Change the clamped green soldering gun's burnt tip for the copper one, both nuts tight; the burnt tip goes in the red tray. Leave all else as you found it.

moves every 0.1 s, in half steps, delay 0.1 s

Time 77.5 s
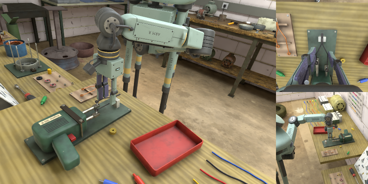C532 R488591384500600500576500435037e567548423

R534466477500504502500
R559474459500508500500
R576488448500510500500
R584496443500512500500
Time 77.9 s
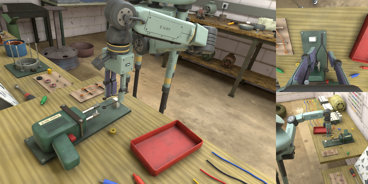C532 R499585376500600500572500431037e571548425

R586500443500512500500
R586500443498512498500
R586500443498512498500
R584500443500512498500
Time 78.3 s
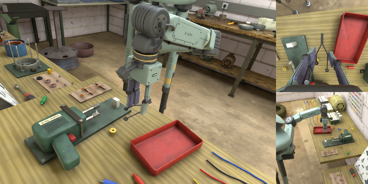C532 R518585363500600500566500424037e576550427

R582502446500512500500e505490508
R576504448498512500500e503486508
R563510457498510498500
R551522464498508498500
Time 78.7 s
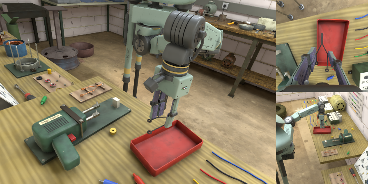C532 R535586352500600501559501419037e577550428

R531532480
R515532491
R504520498500502500500
hold
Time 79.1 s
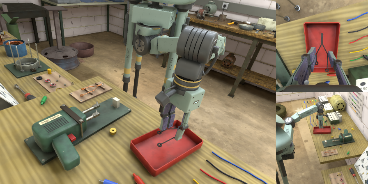C532 R539592349500600500557500418037e578553428

hold
hold
R500518502500498500500
R504538504
R504550502500498500500
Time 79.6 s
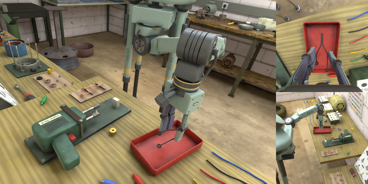C532 R539595350500600500557500418037e579555428

R502548502
R500538500
R500524500
R500512500
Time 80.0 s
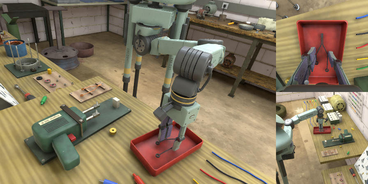C532 R540604350500600500558500418037e581559428

R500504500
hold
hold
R500500500500500500510
R500500500500500500507
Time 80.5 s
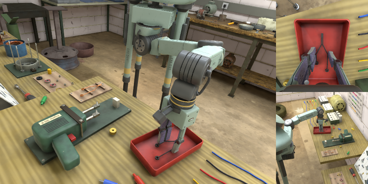C532 R540605350500600500558500418037e581559429

hold
hold
hold
hold
R500478500
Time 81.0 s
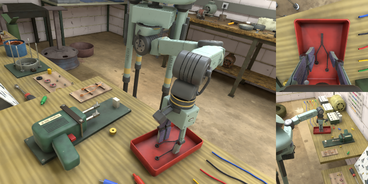C532 R540605350500600500558500418044e581559429

R500452500
R496426504500498500500
R489412511500496500504
R464422531500494500500
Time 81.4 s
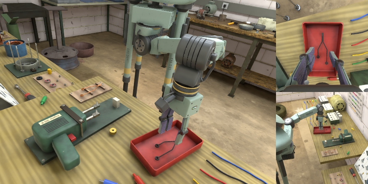C532 R539590351500600500559500419045e579551429

R442448553500494500500
R427472566500492500500
R419490572500492500500
R415500575502494500500
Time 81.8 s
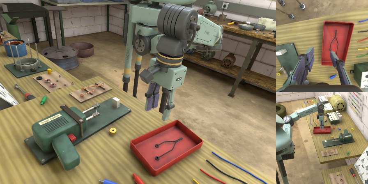C532 R524582364500600499563499423048e579546432

R414502577502494500500
R414502577502494500500
R417502575500494502500
R415502575500492502500
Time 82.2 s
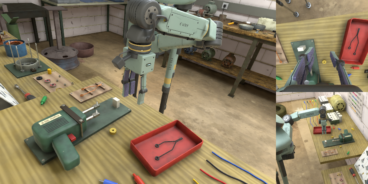C532 R506583381501600499567499425048e577542432

R415500575502492502500
R416500577502494502500
R415502575502494502500e462500473
R415502575502494500500e455510463
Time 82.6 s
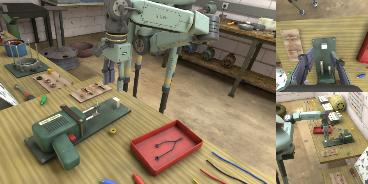C532 R488583397500600499571499429048e570539429

R415502573500494500500e450498470
R423508568500494502500e450504470
R432518561502494502500e451520464
R451536544502494502500e464522471
